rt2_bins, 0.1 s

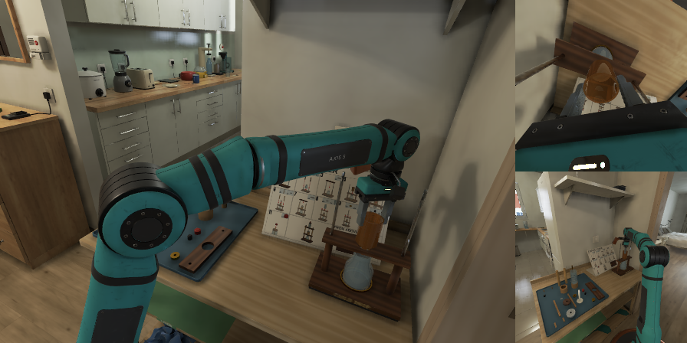R 388 -653 249, 0 0 -100, -17 98 0, 57. Base. Camera -217 -338 676, 90 -1 -44, 1 -100 4

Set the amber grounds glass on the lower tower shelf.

0 128 128 126 128 128 128 146 128 128 128
